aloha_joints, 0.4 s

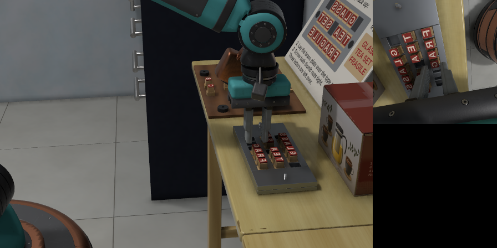R joints 0 5 111 0 64 -101, 669 -2 56, 0 0 -100, -98 -19 0, 21. Camera 613 -1014 606, -7 88 -46, 100 7 -2
[0.001, 0.079, 1.940, -0.003, 1.123, -1.760, 0.19]

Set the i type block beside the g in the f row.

[-0.153, 0.048, 1.910, -0.004, 1.186, -1.585, 0.19]
